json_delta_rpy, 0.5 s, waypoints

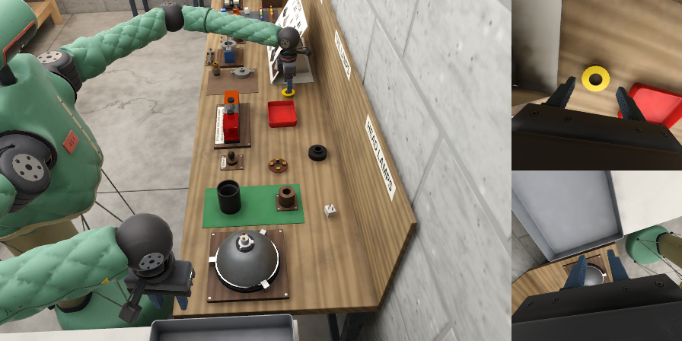R 463 -604 1072, 0 0 -100, -98 21 0, 38. L 897 412 852, 0 0 -100, -7 -100 0, 75. Base. Camera 611 -969 1782, 6 70 -72, 99 -14 -4

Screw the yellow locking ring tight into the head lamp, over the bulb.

{"right": {"position": {"x": 0.2, "y": 0.2, "z": 0.0}}, "left": {"position": {"x": 0.3, "y": 2.4, "z": -36.3}, "rotation": {"roll": 0.0, "pitch": -0.1, "yaw": 0.0}}, "base": {"forward": 0.0, "left": -0.1, "turn_left": 0.0}}
